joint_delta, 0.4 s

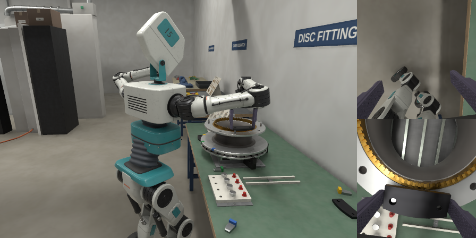R joints 108 54 -99 100 -79 94 -4, 462 -281 252, 0 0 -100, 76 -65 0, 120. L joints 124 73 -97 131 114 -103 -63, 304 290 301, 0 0 -100, 85 -53 0, 128. Torso joints 342. Base. Camera -661 -940 665, 66 70 -28, 73 -68 -1

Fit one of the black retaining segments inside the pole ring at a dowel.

R480505494510484479504480 L500501500501500500500500 B500500500
